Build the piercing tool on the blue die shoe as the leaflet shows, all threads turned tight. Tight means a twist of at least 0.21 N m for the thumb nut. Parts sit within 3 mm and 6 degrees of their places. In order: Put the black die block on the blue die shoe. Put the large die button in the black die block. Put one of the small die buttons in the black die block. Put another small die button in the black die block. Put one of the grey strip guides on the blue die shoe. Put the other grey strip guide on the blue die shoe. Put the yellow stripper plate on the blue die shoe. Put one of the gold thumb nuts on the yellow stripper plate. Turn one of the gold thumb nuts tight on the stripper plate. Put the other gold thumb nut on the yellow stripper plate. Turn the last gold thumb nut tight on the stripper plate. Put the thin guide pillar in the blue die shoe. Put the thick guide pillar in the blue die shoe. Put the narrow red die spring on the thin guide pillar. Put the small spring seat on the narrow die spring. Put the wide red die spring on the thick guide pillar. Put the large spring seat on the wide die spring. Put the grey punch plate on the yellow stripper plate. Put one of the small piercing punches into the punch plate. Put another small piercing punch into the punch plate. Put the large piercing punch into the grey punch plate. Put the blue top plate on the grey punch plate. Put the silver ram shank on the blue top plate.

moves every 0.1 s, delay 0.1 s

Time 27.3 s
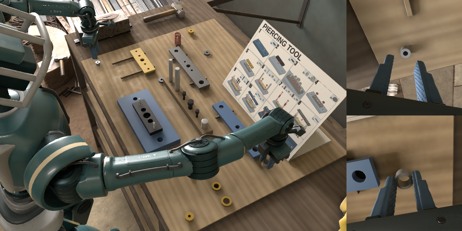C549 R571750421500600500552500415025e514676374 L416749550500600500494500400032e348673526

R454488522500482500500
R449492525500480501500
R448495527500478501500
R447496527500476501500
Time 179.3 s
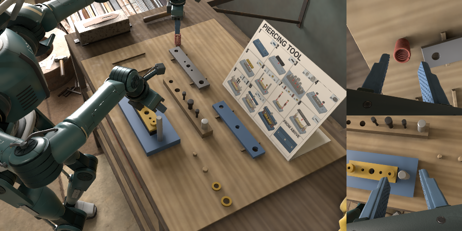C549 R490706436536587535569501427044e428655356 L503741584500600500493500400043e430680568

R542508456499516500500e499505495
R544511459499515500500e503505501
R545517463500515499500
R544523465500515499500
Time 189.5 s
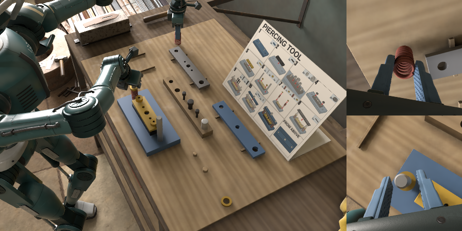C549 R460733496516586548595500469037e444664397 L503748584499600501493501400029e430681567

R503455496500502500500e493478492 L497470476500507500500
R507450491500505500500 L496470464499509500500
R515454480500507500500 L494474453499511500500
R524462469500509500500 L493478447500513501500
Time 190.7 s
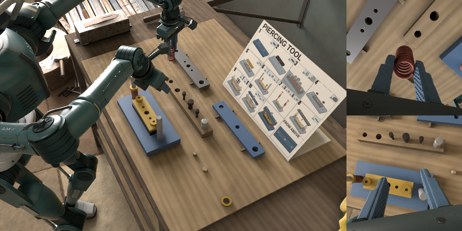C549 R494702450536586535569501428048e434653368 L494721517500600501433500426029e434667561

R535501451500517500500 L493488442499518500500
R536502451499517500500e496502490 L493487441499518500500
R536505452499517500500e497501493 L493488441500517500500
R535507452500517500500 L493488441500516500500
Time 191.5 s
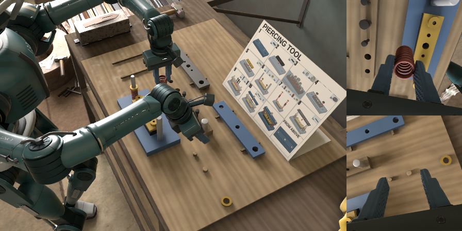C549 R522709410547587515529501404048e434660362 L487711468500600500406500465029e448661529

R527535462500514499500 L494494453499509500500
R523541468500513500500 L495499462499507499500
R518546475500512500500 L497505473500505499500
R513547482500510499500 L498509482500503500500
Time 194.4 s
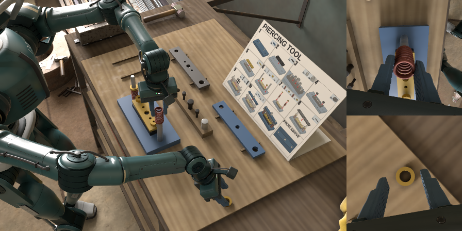C549 R538752389549587498495500400048e441684371 L486722445500600500402500480029e451667512

R503508500 L501525500
R502509500 L500525500
R502509500 L500526500
R503508500 L500525500e501509500
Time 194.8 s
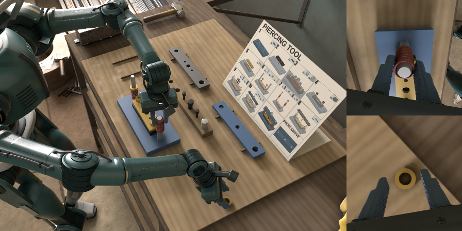C549 R539756389549587498495500400048e442687373 L486734446500600500402500480029e452672512

R502509500 L500525500
R501508500 L500522500
R502505500 L501519500
R501504500 L501511500
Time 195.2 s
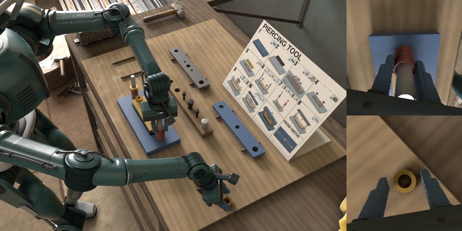C549 R540759389549587498495500400048e442690375 L486744446499600500402499480029e453677512

L501505500
hold
R501500500
R501500500501500500460 L501500500500500499510
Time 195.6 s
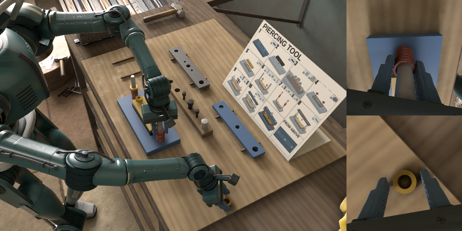C549 R540760389549587498495500400046e443690375 L486745446499600500402499480030e453677512

R500501500501500500460 L501500500500500499508
R500500499500500500460
R500500500500500500467
hold
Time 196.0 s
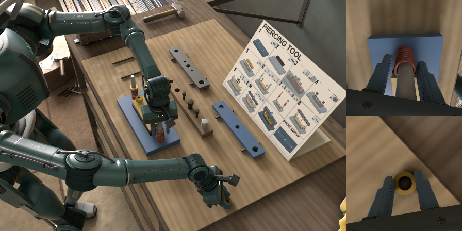C549 R540760389549587498495501400030e443690375 L486745446500600500402500480037e453677512

hold
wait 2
R499495500 L499492500
R499488501500499500500 L499482499
R496480504500497500500 L499472499
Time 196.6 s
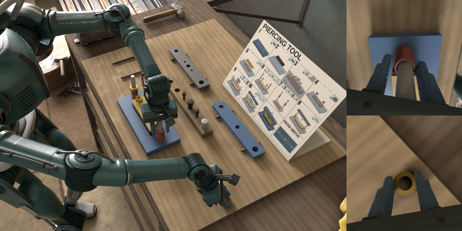C549 R540758389549587498495501400030e442689374 L486741446500600500402500480037e453675512

R492476510500495500500e496477486 L500465501500500500527
R485472516500493500500 L502458507500499500500
R477470524500491500500 L503458515
R471472531500488500500 L508476532500498500500
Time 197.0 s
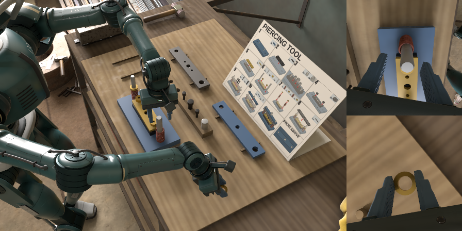C549 R533746396550587504506501400030e439677366 L487724449501600500402501479059e451667515

R468474535500486500500 L513496548500497500500
R466476538500484501500 L515508556500497501500
R464477539500483501500 L515512556500496501500
R464478539500483500500 L515513554500496500500
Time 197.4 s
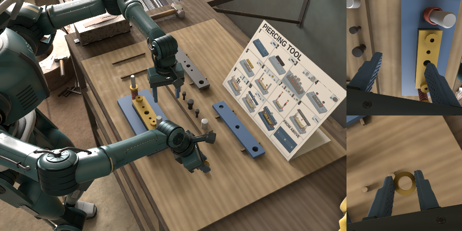C549 R518735413548587515529501404030e435668360 L493725472500600500403500474064e449668532

R464479538500483500500e493483496 L515513554500496500500
R464479538500483501500 L515514555501495500500e489505529
R464479539500484501500 L514514555501494500500
R466479538500486500500 L514512554500495500500
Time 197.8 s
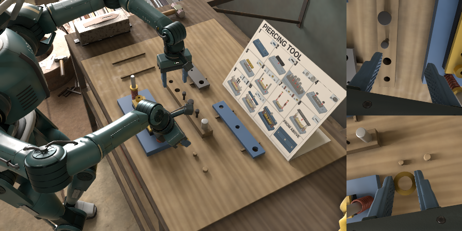C549 R503725429542587526551500414030e432661359 L500731495500600500406500467064e444671546

R467481535500487500500 L514513555500495500500
R471486531500490500500 L515513555500495500500
R475493526500493501500 L515513554500496500500
R482500519500495501500 L514513553501496500500
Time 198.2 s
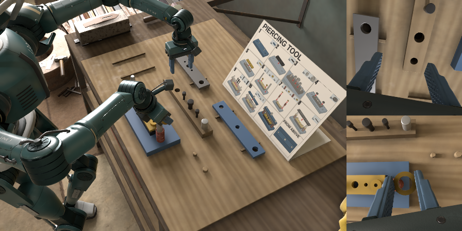C549 R490719443538587532564500423030e432657362 L507737520500600500408499461064e440676554

R489506512500496500500 L513513550501496500500
R494507506 L511515542500497499500
R498505502 L509515534500498499500
L506516524
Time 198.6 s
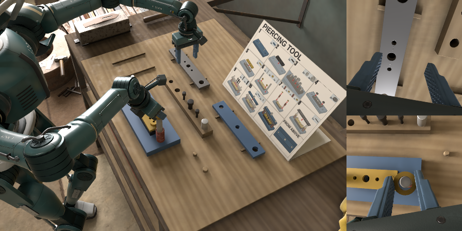C549 R486721447537587533567500425030e433658363 L512743539500600500410500456064e439680556

L504516514501499500500
L503512506
L501507501
L500503500
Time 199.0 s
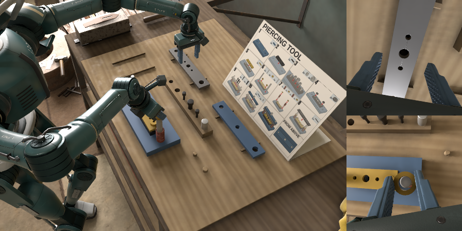C549 R486721447537587533567500425030e433658363 L513749542500600500410500456064e440683555

hold
hold
hold
R500503500500500501500
R500505501
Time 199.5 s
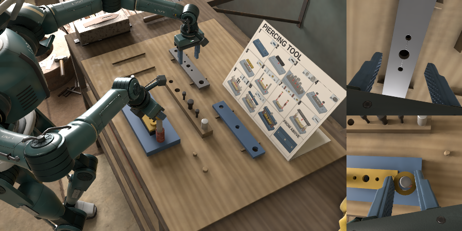C549 R486722447536587533567501425030e433658363 L513749543500600501410500456064e440683555

R500504501
R500502500
R500502500
R500502500
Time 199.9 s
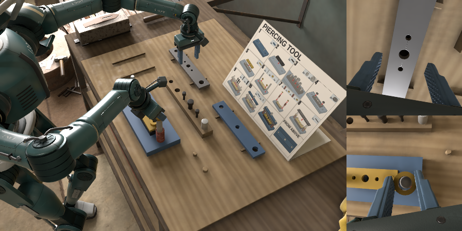C549 R486723447536587533567501425030e434659363 L513749543500600501410500456064e440683555

R500503500
R500504500
hold
hold
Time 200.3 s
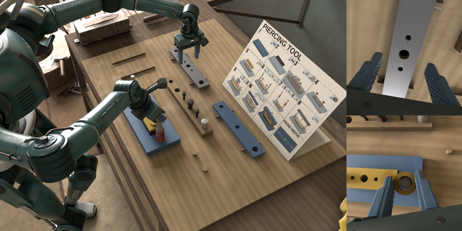C549 R486724447536587533567501425030e434659363 L513749543500600501410500456064e440683555

hold
R500503500 L500502500
R500506500e501499502 L500505500
R500510500 L500509500
R500512500 L500511500
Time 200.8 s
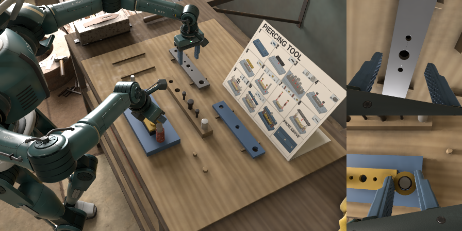C549 R487726447536587533567501426030e434659364 L513750543500600501410500456064e440684555

R500514500 L500511500
R500514500 L500511500
R500514500 L500511500
R500514500 L500511500
